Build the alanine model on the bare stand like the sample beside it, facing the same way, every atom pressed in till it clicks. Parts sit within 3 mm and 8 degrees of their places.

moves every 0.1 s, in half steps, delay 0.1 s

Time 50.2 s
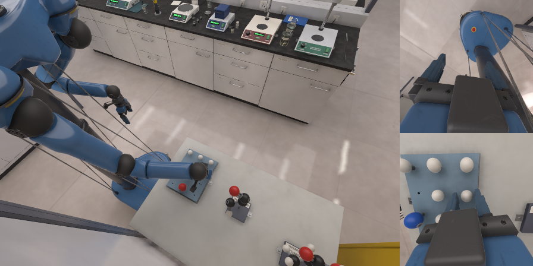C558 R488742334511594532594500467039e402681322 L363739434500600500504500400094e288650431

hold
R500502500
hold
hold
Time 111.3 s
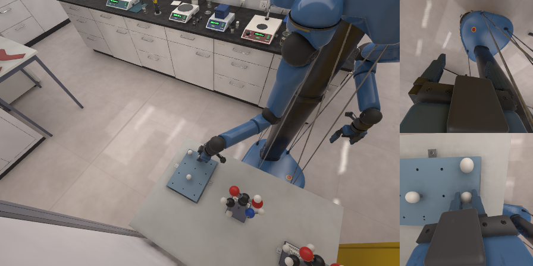C558 R480741356460590514533500594026e574688386 L680739372500600500401500513094e690650445

R500462500499500499500
R503454494488502495500
R504452487475504488500
R504466481462506482500
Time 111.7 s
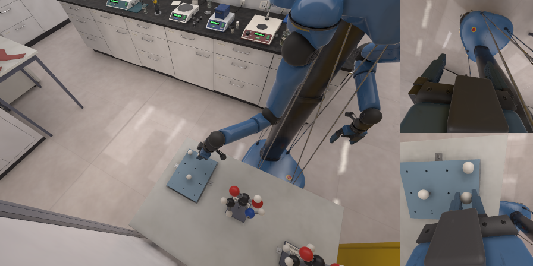C558 R481731355464593506535508593026e573688386 L680739372500600500401500513094e691650445

R503486476451508479500
R504498469440508480500
R507502463433508481500
R510504457431510483500
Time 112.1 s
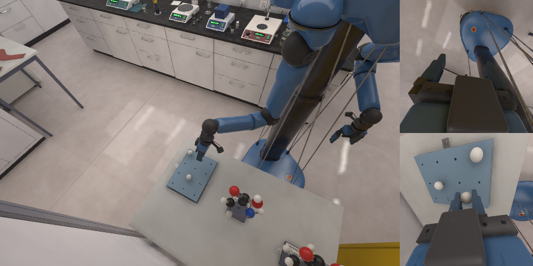C558 R481730348477592467544540581026e572688386 L680738372500600500401500513094e691650445

R515506451431510483500
R522506441430510481500
R527504432431508480500
R535500426431506480500
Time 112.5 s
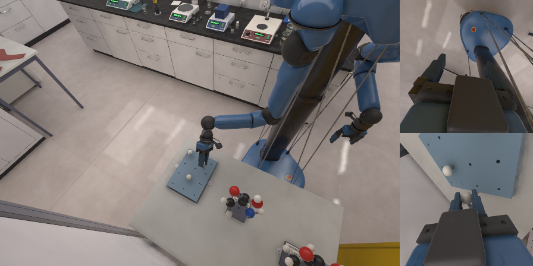C558 R486731336484566426556567548026e574688386 L680739372500600500401500513094e690650445

R544496420431504477500
R553494416431502477500
R562490416433500476500
R569484417432498473500
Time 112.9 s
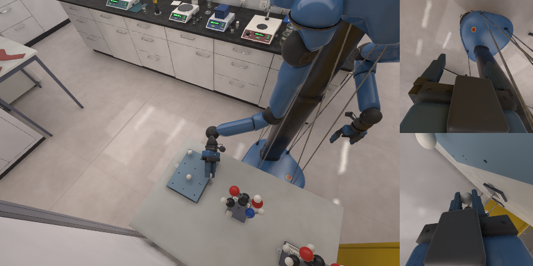C558 R496730318490523403569571510026e576688386 L680738372500600500401500513094e690650445

R570478418435496473500
R562474430442498477500
R550474446454498482500
R534476458473498488500
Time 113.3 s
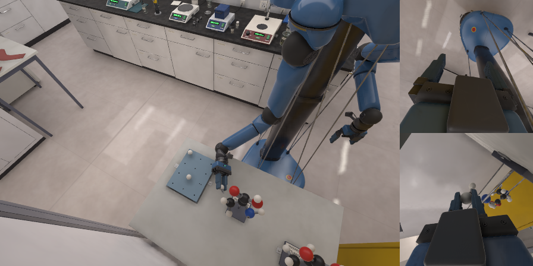C558 R509725303491482402581556483026e574688386 L680739372500600500401500513094e691650445

R519480468487498493500
R511486480
R504492490
hold
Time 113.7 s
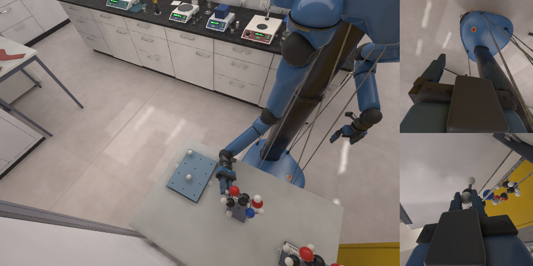C558 R512722298491477403582553480026e573688386 L680739372500600500401500513094e691650445

hold
R501500499499500501500
hold
hold
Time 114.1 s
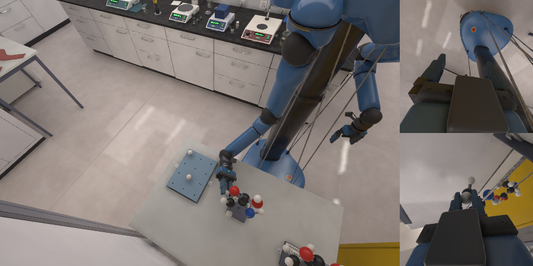C558 R512722298492476403582553480026e573688386 L680739372500600500401500513094e690650445

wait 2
R501498499500502497500
R501496496498504496500
R502494491
R502490489
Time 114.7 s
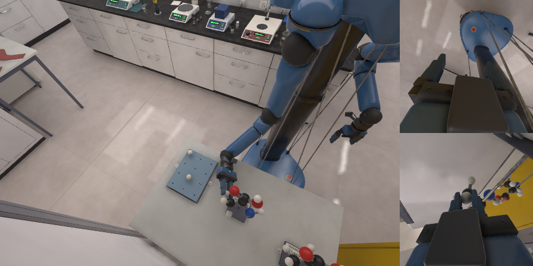C558 R512721297490476404583552478026e574688386 L680739372500600500401500513094e691650445

R502488486
R504488481
R504488481
R506484479
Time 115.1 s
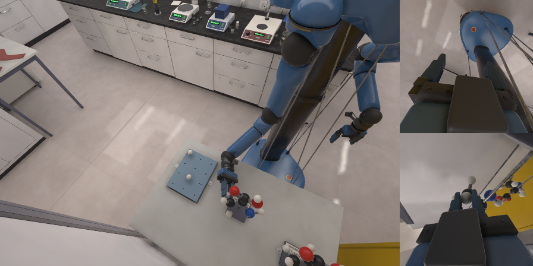C558 R512720295489476403583551478026e575688387 L680738372500600500401500513094e691650445

R505480474
R505478472
hold
hold
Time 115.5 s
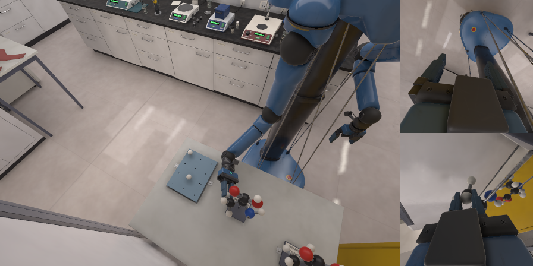C558 R513720295488477403583551478026e576688388 L679738372500600499401500513094e691650445

R502486483
R501492493
R500496497
R501498499499498501513
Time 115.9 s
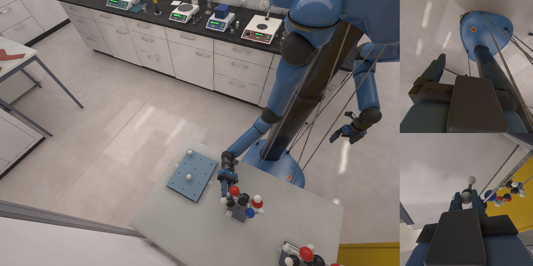C558 R513719295489476404583551478026e575688387 L680738372500600500401500513094e690650445

R501500499
hold
hold
hold
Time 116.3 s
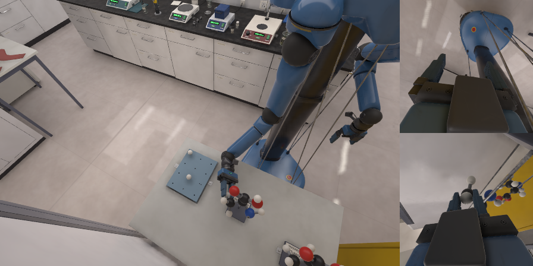C558 R513720295489476404583551478039e575688387 L680739372500600500401500513094e690650445

hold
hold
R502500507
R502502515
R502506524
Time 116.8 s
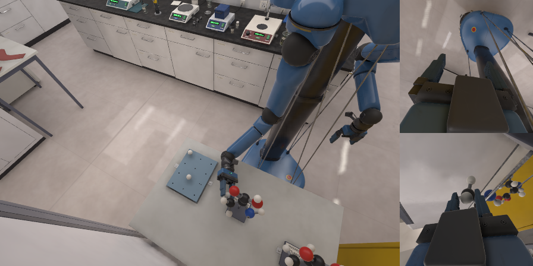C558 R513720296489476403583552478039e575688387 L680739372500600500401500513094e691650445

R500508530
R483514542507504493500
R462520550515506487500
R446522562523506481500
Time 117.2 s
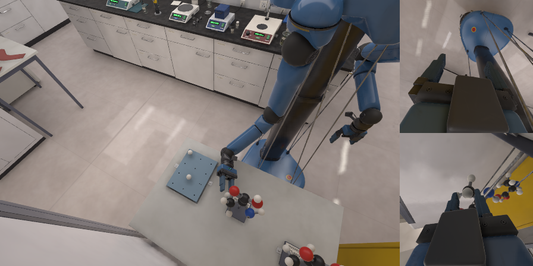C558 R510722304487480403584549479039e578688388 L680739372500600500401500513094e691650445

R435524573530506473500
R422528578535508465500
R411532578539510457500
R399532570541514453500
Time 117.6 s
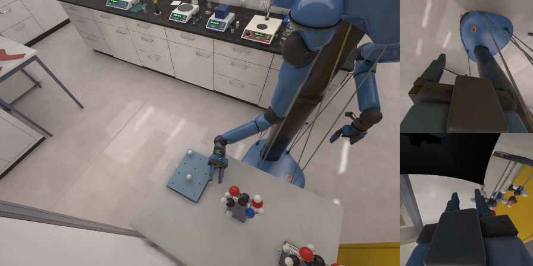C558 R495728320481507402593534484039e576688386 L680739372500600500401500513094e690650445

R395532561536520452500
R401526551527524459500
R419520537519524468500
R444512519512520478500
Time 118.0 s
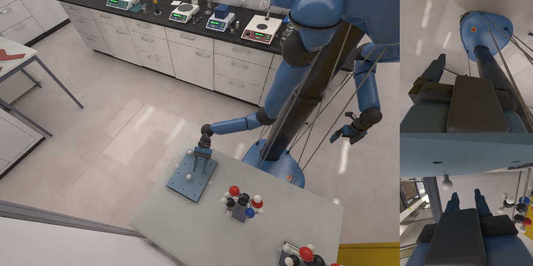C558 R474735333474536410597507475039e564687386 L680739372500600500401500513094e691650445

R466508507508514488500
R483506498
R494504495
R500502494500500500500
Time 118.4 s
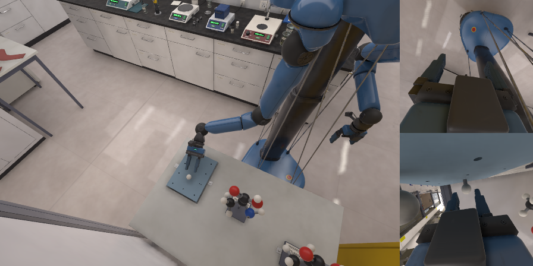C558 R467737334470543415594500467039e561687386 L680739372500600500401500513094e691650445

R500500497
hold
hold
hold
R497506486
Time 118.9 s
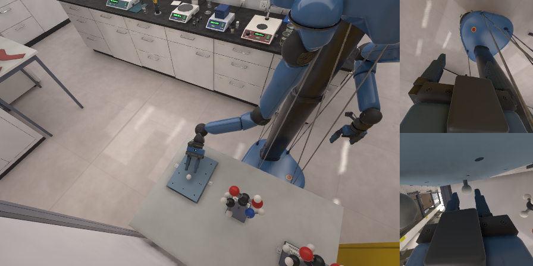C558 R467737334470543415594500467039e561687386 L680739372500600500401500513094e691650445

R492514471
R489516465
R487514469
R491510478
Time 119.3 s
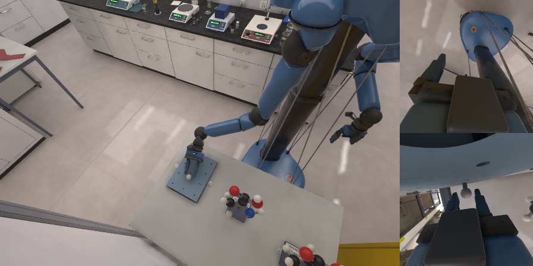C558 R465740328470543415594500467039e557686384 L680739372500600500401500513094e691650445

R495506485500500500461
R498504493
hold
hold
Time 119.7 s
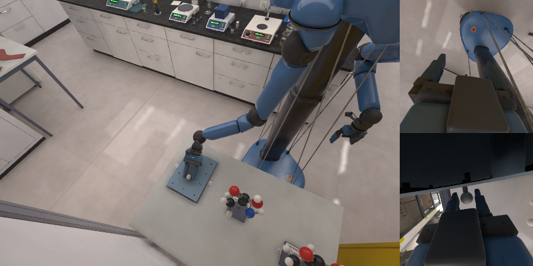C558 R464741325470543415594500467039e556686384 L680739372500600500401500513094e691650445

hold
hold
R500498500
R500490500
